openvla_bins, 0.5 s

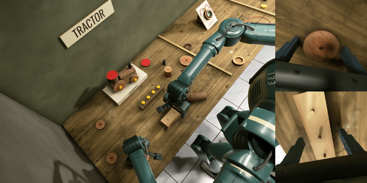R 183 93 830, 16 48 86, -71 -55 44, 77. L 17 291 778, 15 48 86, -51 79 -35, 93. Base. Camera 827, -16 -48 -86

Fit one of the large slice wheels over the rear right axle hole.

130 134 137 128 128 128 139 128 128 128 128 128 128 216 128 128 128
